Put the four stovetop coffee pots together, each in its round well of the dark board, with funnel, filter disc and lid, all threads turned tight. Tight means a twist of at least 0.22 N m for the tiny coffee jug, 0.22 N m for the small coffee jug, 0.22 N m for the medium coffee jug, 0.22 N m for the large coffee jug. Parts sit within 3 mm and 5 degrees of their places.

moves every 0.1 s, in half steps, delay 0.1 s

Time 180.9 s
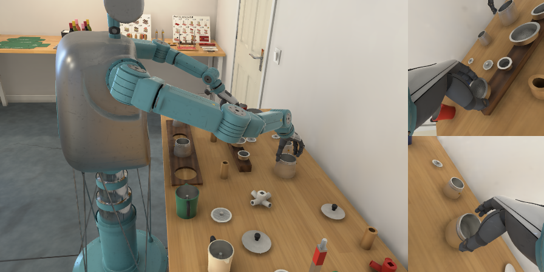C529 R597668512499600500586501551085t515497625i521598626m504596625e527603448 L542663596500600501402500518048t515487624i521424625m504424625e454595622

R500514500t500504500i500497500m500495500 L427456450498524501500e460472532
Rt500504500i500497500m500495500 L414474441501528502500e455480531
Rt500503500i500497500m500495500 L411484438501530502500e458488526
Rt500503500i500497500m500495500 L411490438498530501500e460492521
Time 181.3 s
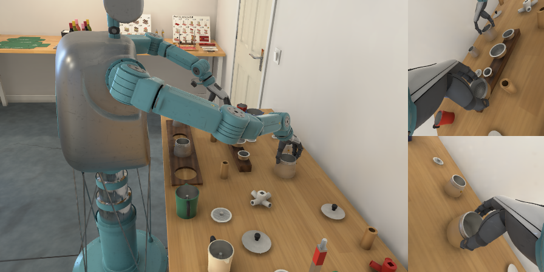C529 R596670512500600500586500551075t516502625i521594626m504590625e527604449 L526654584500600501406500535048t515487624i521424625m504424625e445588629

Rt500503500i500497500m500501500 L411492438498530501500
Rt500503500m500502500 L409494437499530503500
Rt500499500i500497500 L409496437499530503500
L412498440498530501500
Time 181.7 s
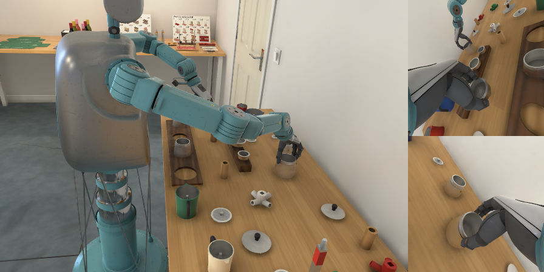C529 R596670512500600500586500551070t516505625i521591626m504589625e527604449 L507652571500600500416500555048t515487624i521424625m504424625e437587633

Ri500497500 L417502444500528500500
Ri500497500 L437506455501522502500
Rt500499500 L459508471499514503500e500500500
Rt500502500i500501500m500499500 L481506485
